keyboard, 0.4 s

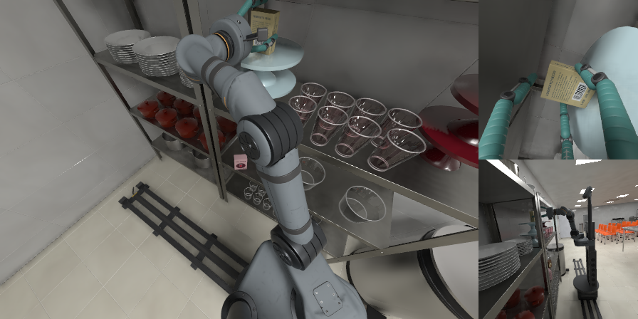R 71 157 631, 55 -1 84, 73 50 -47, 92. Base. Camera 1602, 0 81 59, 100 0 0

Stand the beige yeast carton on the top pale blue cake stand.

> r1 z18
